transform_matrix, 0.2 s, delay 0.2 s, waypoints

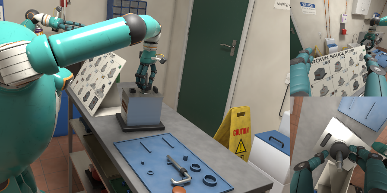R 516 17 194, -1 -1 -100, -83 -55 1, 51, tips 0 -35 146, 12 34 147, -12 34 147. L 302 429 350, 90 -39 -17, -40 -92 -1, 126, tips 0 75 145, 12 -74 147, -12 -74 147. Base. Camera 36 -1004 559, 40 85 -35, 92 -39 10
right matrix: 0.551 -0.835 -0.006 0.516 -0.835 -0.551 -0.008 0.017 0.003 0.009 -1.000 0.194; gripper: 0.051; thumb: 0.000 -0.035 0.146; index: 0.012 0.034 0.147; middle: -0.012 0.034 0.147
left matrix: 0.153 -0.401 0.903 0.302 -0.082 -0.916 -0.393 0.429 0.985 -0.014 -0.173 0.350; gripper: 0.126; thumb: 0.000 0.075 0.145; index: 0.012 -0.074 0.147; middle: -0.012 -0.074 0.147
base: 0.000 0.000 0.000

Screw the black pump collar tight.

right matrix: 0.882 -0.471 -0.011 0.516 -0.471 -0.882 -0.008 0.017 -0.006 0.012 -1.000 0.194; index: 0.012 0.033 0.147; middle: -0.012 0.035 0.147
left matrix: 0.152 -0.399 0.904 0.302 -0.078 -0.917 -0.392 0.429 0.985 -0.011 -0.171 0.350
